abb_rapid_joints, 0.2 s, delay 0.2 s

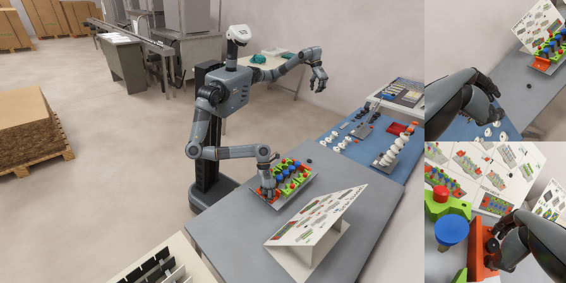R joints 3 37 -27 116 -2 -90 77, 510 -289 86, 0 1 -100, 74 -67 0, 45, tips 17 16 123, 26 77 125, 6 77 125, -13 40 66. L joints 1 71 36 127 91 -93 6, 449 379 410, 0 0 -100, -91 42 0, 22, tips 17 -27 124, 25 -66 125, 6 -66 124, -13 -40 67. Torso joints 733. Base. Camera 680 -971 898, -49 63 -61, 78 62 2
T_ROB_R: MoveAbsJ [3.3,37.0,-27.2,115.9,-1.7,-90.2,76.9], vmax, fine, tool0;
T_ROB_R: g_MoveTo 45.2;
T_ROB_R: Set_thumb [16.8,15.8,123.2];
T_ROB_R: Set_index [26.3,77.5,124.6];
T_ROB_R: Set_middle [5.6,77.4,124.7];
T_ROB_R: Set_ring [-13.1,40.1,66.1];
T_ROB_L: MoveAbsJ [0.8,70.7,35.6,127.0,90.5,-93.2,6.3], vmax, fine, tool0;
T_ROB_L: g_MoveTo 22.2;
T_ROB_L: Set_thumb [16.9,-27.3,123.6];
T_ROB_L: Set_index [25.2,-65.9,125.0];
T_ROB_L: Set_middle [5.6,-66.1,124.4];
T_ROB_L: Set_ring [-13.1,-40.2,66.6];
Set_torso [733.0];
Set_base [0.0,0.0,0.0];

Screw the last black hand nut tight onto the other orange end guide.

T_ROB_R: MoveAbsJ [3.3,37.1,-27.0,116.2,-1.5,-90.4,76.8], vmax, fine, tool0;
T_ROB_R: g_MoveTo 38.5;
T_ROB_R: Set_thumb [16.8,22.0,123.2];
T_ROB_R: Set_index [26.3,74.5,124.6];
T_ROB_R: Set_middle [5.6,74.4,123.7];
T_ROB_R: Set_ring [-13.1,40.1,65.4];
T_ROB_L: MoveAbsJ [1.7,71.6,31.0,128.0,88.3,-90.0,8.5], vmax, fine, tool0;
T_ROB_L: g_MoveTo 39.3;
T_ROB_L: Set_thumb [16.9,-16.3,123.6];
T_ROB_L: Set_index [26.2,-76.9,125.0];
T_ROB_L: Set_middle [5.6,-77.1,124.4];
T_ROB_L: Set_ring [-13.3,-40.2,66.7];
